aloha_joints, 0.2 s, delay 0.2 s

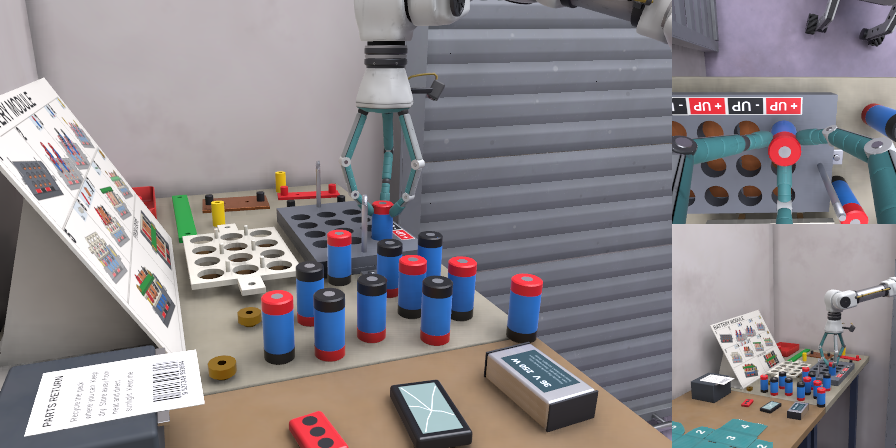R joints 131 57 -123 116 104 -78 -18, 561 -292 74, 1 2 -100, 34 94 2, 26, tips 0 -19 198, 17 10 198, -16 10 198. Torso joints 250. Base. Camera 739 512 320, -13 -94 -31, -99 13 -1
[2.283, 0.994, -2.151, 2.018, 1.818, -1.353, -0.315, 0.15, 0.000, -0.019, 0.198, 0.017, 0.010, 0.198, -0.016, 0.010, 0.198, 0.250, 0.000, 0.000, 0.000]

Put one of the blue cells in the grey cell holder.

[2.297, 0.993, -2.152, 2.017, 1.830, -1.361, -0.317, 0.17, 0.000, -0.022, 0.198, 0.020, 0.011, 0.198, -0.019, 0.011, 0.198, 0.250, 0.000, 0.000, 0.000]
